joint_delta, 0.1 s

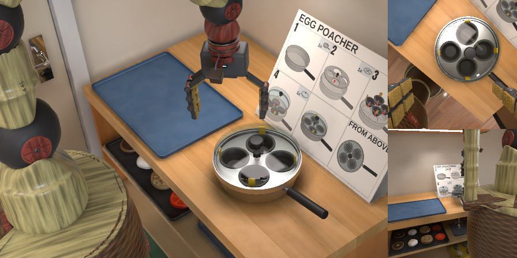R joints -12 0 31 113 0 36 -45, 452 94 225, 0 0 -100, 84 -54 0, 132. Torso joints 367. Camera 64 -912 1125, 22 72 -65, 93 -36 -9

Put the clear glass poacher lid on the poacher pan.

R500514488507500492500500 T504
